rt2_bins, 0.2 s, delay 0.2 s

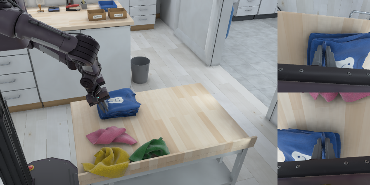R 430 -83 868, 33 -1 -94, -94 2 -33, 7. L 434 54 867, 33 -1 -94, 94 -2 33, 7. Base. Camera 264 -1154 1713, 26 78 -56, 95 -30 2

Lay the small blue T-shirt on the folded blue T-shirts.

0 127 128 127 128 128 128 241 127 129 127 128 128 128 240 128 128 128
